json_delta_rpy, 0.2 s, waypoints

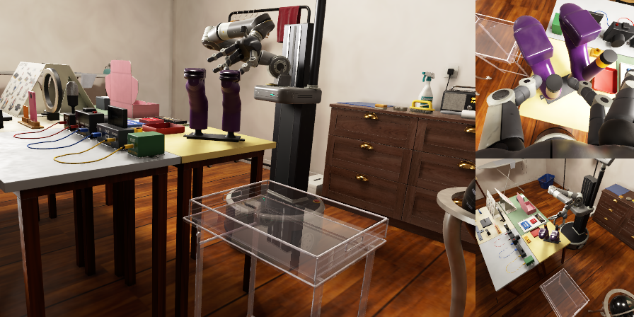R 563 292 1015, 67 23 -71, 34 -94 2, 49, tips 0 -37 176, 30 124 157, 0 35 178, -30 124 157. Base. Camera 1490 1575 1017, -59 -78 -23, -81 59 6

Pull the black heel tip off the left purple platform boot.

{"arm": {"position": {"x": -0.3, "y": -0.2, "z": -2.1}, "grip": 0.31, "thumb": {"thumb_x": 0.0, "thumb_y": 0.1, "thumb_z": -0.1}, "index": {"index_x": 0.0, "index_y": 0.6, "index_z": 0.0}, "middle": {"middle_x": 0.0, "middle_y": -0.4, "middle_z": -0.1}, "ring": {"ring_x": 0.0, "ring_y": 0.6, "ring_z": 0.0}}}
